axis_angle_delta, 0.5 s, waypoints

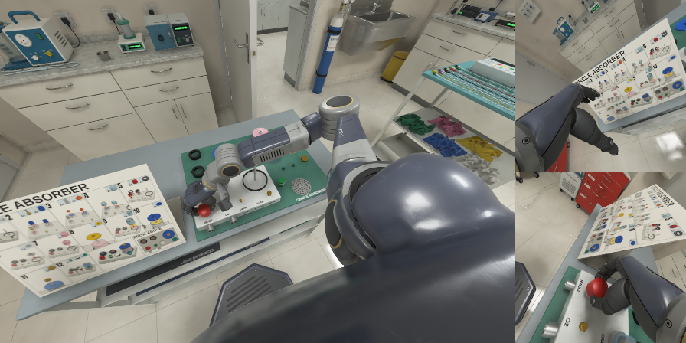R 391 0 85, 0 1 -100, 28 96 0, 33, tips 14 23 124, 24 70 125, 7 72 125, -10 43 56, -22 41 51. L 320 370 309, 0 0 -100, -100 0 0, 96, tips 15 12 123, 21 -106 124, 4 -106 125, -13 -107 122, -28 -104 102. Base. Head -30 54. Camera 96 -36 630, 51 -30 -81, -50 -86 0

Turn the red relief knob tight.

right position: 0.0 0.0 0.0; rotation: -0.01 0.01 -1.00 12.3; gripper: 1.8; thumb: 0.8 3.3 -1.2; index: -0.2 -1.5 -0.4; middle: -0.1 -1.6 -0.6; ring: 0.0 -0.1 0.0; little: 0.0 0.0 0.0
left position: 0.0 0.0 0.0; rotation: 0.42 -0.91 -0.01 0.1
base: 0.0 0.0 0.0
